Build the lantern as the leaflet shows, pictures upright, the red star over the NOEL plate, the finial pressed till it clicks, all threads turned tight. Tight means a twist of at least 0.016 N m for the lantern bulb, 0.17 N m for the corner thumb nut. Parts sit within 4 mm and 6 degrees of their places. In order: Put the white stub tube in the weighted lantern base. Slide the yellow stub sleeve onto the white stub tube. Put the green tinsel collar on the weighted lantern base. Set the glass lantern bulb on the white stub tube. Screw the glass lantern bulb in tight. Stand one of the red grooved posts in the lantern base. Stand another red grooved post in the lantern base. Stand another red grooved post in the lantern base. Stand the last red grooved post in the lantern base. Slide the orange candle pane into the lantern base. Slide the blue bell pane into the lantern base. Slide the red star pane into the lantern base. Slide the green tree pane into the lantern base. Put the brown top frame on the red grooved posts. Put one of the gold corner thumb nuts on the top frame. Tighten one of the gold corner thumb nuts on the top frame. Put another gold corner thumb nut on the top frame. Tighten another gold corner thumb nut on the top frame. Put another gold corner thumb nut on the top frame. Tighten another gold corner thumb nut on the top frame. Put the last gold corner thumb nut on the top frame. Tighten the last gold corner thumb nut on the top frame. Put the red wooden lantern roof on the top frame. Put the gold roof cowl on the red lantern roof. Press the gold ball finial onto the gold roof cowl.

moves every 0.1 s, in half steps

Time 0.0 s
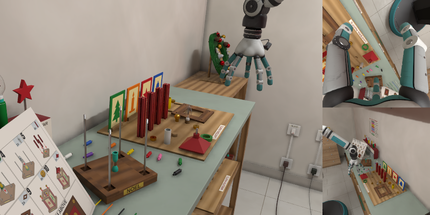C520 R581564518500600500467500405158t500410647i585472647m553573647r447573647l415472647e643443462

R503498499
R503492499
R503480499e500482500
R503462499e500464500
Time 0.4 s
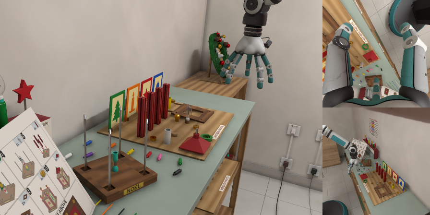C520 R581561518500600500467500405158t500410647i585472647m553573647r447573647l415472647e643442461

R502450501e501454498
R503448499e504456498
R503452499e501458498
R503462499e499460502
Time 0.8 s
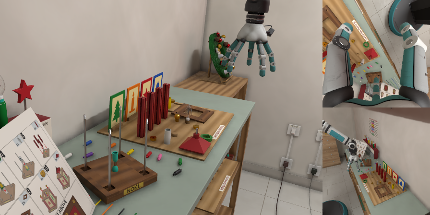C520 R581550518500600500467500405158t500410647i585472647m553573647r447573647l415472647e644432461

R502476501e494466506
hold
hold
hold
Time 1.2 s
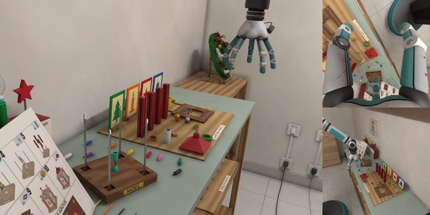C520 R581549518500600500467500405158t500410647i585472647m553573647r447573647l415472647e643428462

hold
hold
B502500499
B509499498
R500500500 B519498495
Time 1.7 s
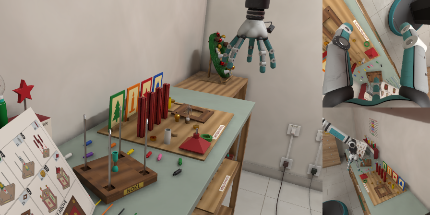C520 R581548519500600500467500406158t500410647i585472647m553573647r447573647l415472647e642428462

B528496492
B536495490
B543495489
B547495487
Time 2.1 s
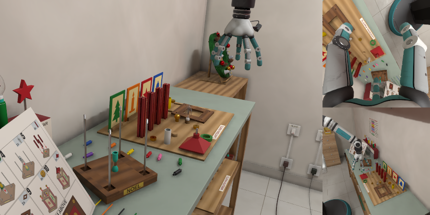C520 R570549528500600500465500406158t500410647i585472647m553573647r447573647l415472647e629428470

B549494487
B549494487
B547494487
B543495488
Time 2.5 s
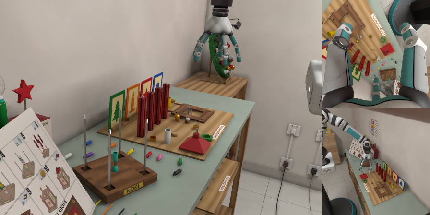C520 R554549542500600500461500408158t500410647i585472647m553573647r447573647l415472647e612428481

B537495490
B529496492
B519498495
B509499497
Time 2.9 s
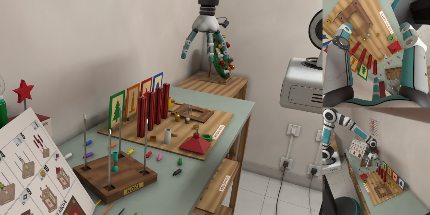C520 R545549551500600500459500409158t500410647i585472647m553573647r447573647l415472647e602428488

hold
hold
hold
hold
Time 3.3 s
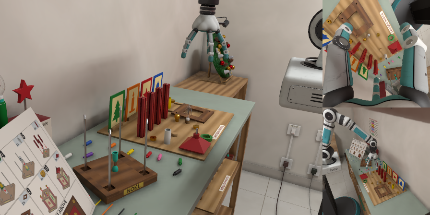C520 R546549551500600500458500409158t500410647i585472647m553573647r447573647l415472647e601428489

hold
hold
hold
R487508478t500501500i499500500l501500500
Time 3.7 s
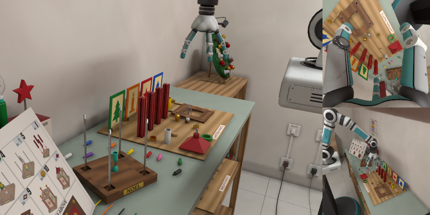C520 R545549551500600500459500409158t500410647i585472647m553573647r447573647l415472647e601428489

R471522455t500504500i496501500m498497500r502497500l504501500
R454544433t500507500i493502500m496494500r504494500l507502500
R442560418t500510500i491503500m494492500r506492500l509503500
R437570411t500510500i490503500m494491500r506491500l510503500
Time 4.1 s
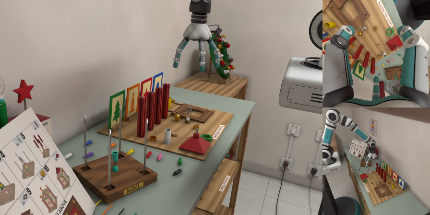C520 R535558539501600500458500409149t500417647i578474647m549567647r451567647l422474647e595430488

R438572409t500509500i490504500m494491500r506491500l510504500
R437572411t500506500i490504500m494491500r506491500l510504500
R437574411t500505500i490504500m493491500r507491500l510504500
R444578419t500505500i490503500m493491500r507491500l510503500
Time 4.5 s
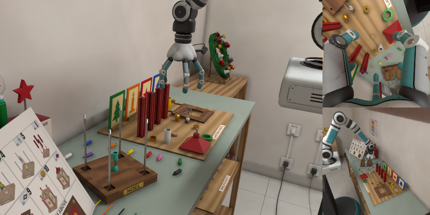C520 R521574519501600500458501409125t500427647i566479647m541556647r459556647l434479647e581435487

R454586433t500506500i490503500m493491500r507491500l510503500
R474602461t500508500i489503500m493491500r507491500l511503500
R491612488t500508500i489503500m493491500r507491500l511503500
R501596503t500509500i489503500m493491500r507491500l511503500
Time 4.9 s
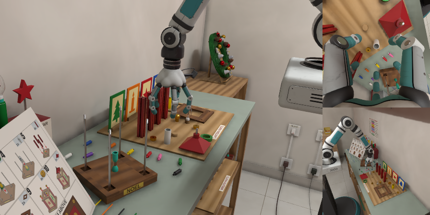C520 R514595510501600500459501409102t500436647i554482647m533545647r467545647l446482647e565447489

R504566505t500509500i489504500m493491500r507491500l511504500
R503532502t500509500i489504500m493490500r507490500l511504500
Rt500509500i489504500m493490500r507490500l511504500
Rt500510500i489504500m493490500r507490500l511504500
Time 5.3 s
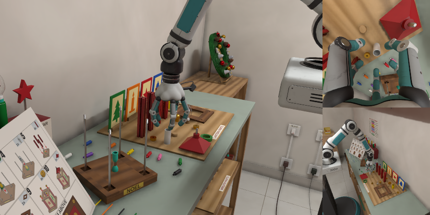C520 R514604510501600500459500409076t500447647i541487647m525534647r475534647l459487647e561453491

Rt500510500i488504500m493490500r507490500l512504500
Rt500511500i488504500m493490500r507490500l512504500
Rt500511499i494502499m496495499r504495499l506502499
R503498502t500511499i495502499m497496499r503496499l505502499
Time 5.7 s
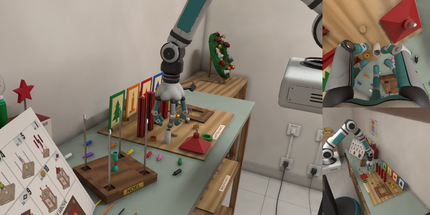C520 R514604510500600500458500409050t500460647i529491647m517524647r483524647l471491647e561453491

R505496503t500511500
Rt500502500i496501499m498497499r502497499l504501499
Rt500508496i484505493m491487493r509487493l516505493
Rt500502500i499500500m500500501r500500501l501500500
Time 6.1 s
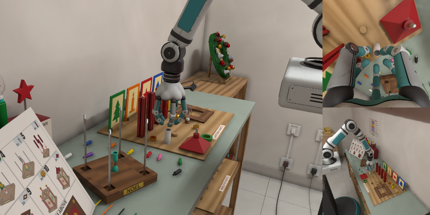C520 R515604511500600500459500409037t500469646i523493645m514519645r486519645l477493645e561452491

Rt500503501m502502502r498502502
hold
Rt500503499i497501499m498497498r502497498l503501499
Rt500502500i502499501m501501500r499501500l498499501
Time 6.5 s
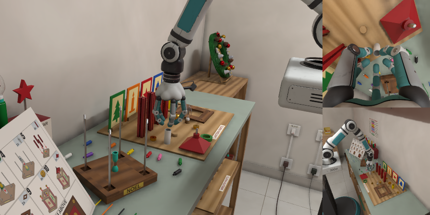C520 R515604510500600500458500409036t500472646i524492646m515520646r485520646l476492646e561452491

Rt500501500
hold
hold
R503524499
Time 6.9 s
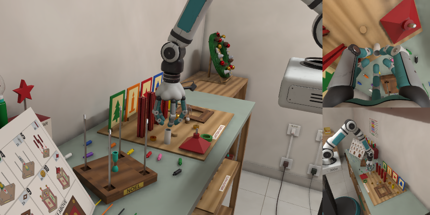C520 R515604510500600500458500409037t500473646i525492647m516521646r484521646l475492647e561452491

R504548498
R504554498499500502500
R501544498
R503526499
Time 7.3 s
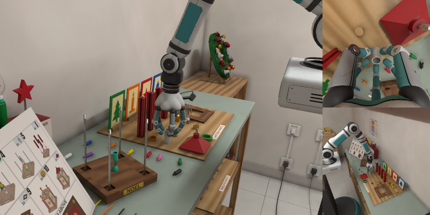C520 R515614510500600500458499409037t500473646i526492647m516521646r484521646l474492647e556460493

hold
hold
hold
Rt500501500i498501500m499499500r501499500l502501500
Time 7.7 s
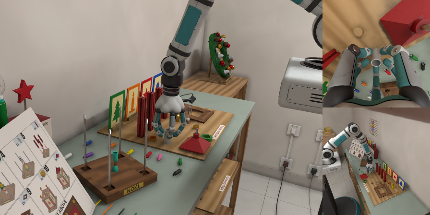C520 R515616510500600500458499409037t500473646i526492647m516521646r484521646l474492647e555460493

Rt500505500i495502500m497496500r503496500l505502500
Rt500508500i492503500m495493500r505493500l508503500
Rt500510500i490503500m494492500r506492500l510503500
Rt500502500i496501499m498498499r502498499l504501499
